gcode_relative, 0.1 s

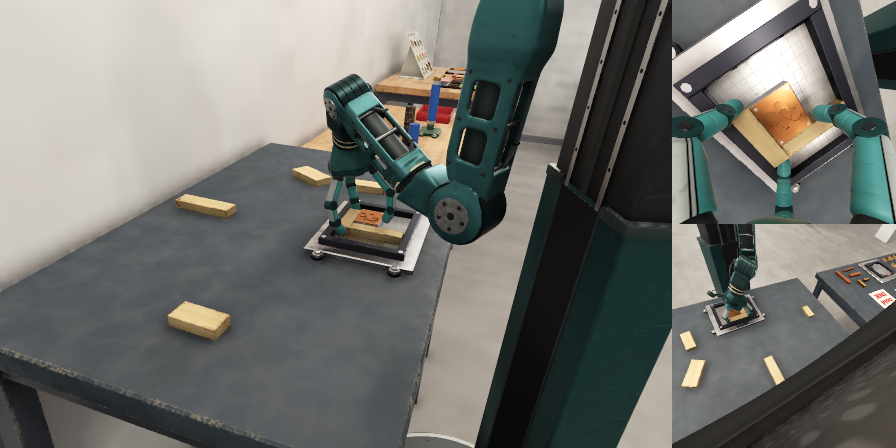R 221 -212 37, -24 10 -97, -17 98 14, 92, tips 0 -61 152, 41 23 152, -48 28 152. Camera 283 598 411, -1 -90 -44, -100 -1 5

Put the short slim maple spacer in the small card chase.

G91 G1 X0.0 Y0.0 Z0.0 A0.0 B0.0 C0.0 S74.5
M100 (thumb) 0.0 1.6 0.5
M100 (index) -2.0 -1.0 0.0
M100 (middle) 2.0 -1.5 0.0
